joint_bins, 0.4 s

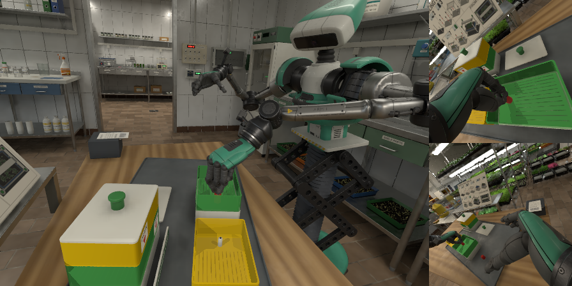R joints 42 47 -19 122 -105 56 -117, 503 -71 276, -3 88 -48, 100 6 4, 96, tips 15 -12 123, 21 106 124, 4 106 125, -13 107 122, -28 104 102. L joints 112 79 -114 111 52 -53 60, 549 371 87, 8 3 -100, -97 -22 -9, 0, tips 15 -41 124, 23 -49 125, 7 -49 124, -10 -41 61, -21 -40 56. Torso joints 215. Camera 670 856 388, -20 -92 -34, -98 19 6

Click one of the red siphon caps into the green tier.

127 128 129 129 128 128 128 255 128 128 128 128 128 128 128 128 128 128 128 128 128 128 128 137 147 138 132 143 127 89 0 127 132 129 129 124 129 128 125 129 128 128 130 128 128 130 128
